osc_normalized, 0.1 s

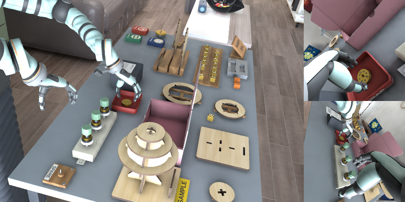R 403 -155 181, 0 0 -100, 86 50 0, 70, tips 13 -2 104, 20 81 105, 6 80 105. L 598 103 39, 0 0 -100, -98 18 0, 50, tips 13 -8 105, 20 -71 106, 5 -71 105. Camera 604 -873 732, 7 81 -58, 99 -2 10

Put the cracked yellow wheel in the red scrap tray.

[0.000, 0.000, 0.000, 0.000, 0.000, 0.000, -0.74, 0.000, 0.000, 0.000, 0.000, 0.000, 0.000, 0.000, 0.000, 0.000, -0.005, 0.000, 0.129, 0.000, 0.000, 0.000, -0.74, 0.000, 0.000, 0.000, 0.000, 0.000, 0.000, 0.000, 0.000, 0.000]
